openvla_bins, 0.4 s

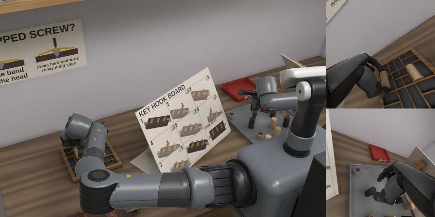R 385 12 1571, -1 80 60, 22 -58 79, 19, tips 17 22 124, 26 71 125, 6 44 74, -13 40 67. L -325 155 1396, -1 80 60, 60 48 -64, 29, tips 17 -14 124, 26 -74 125, 6 -45 64, -14 -43 56. Base. Camera 1793, 1 -80 -60

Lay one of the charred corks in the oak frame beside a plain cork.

128 149 143 128 128 128 36 128 131 128 127 124 128 128 128 128 128 128 128 127 144 141 130 124 125 36 128 128 128 128 128 128 128 128 128 128 128 128 128 128 128
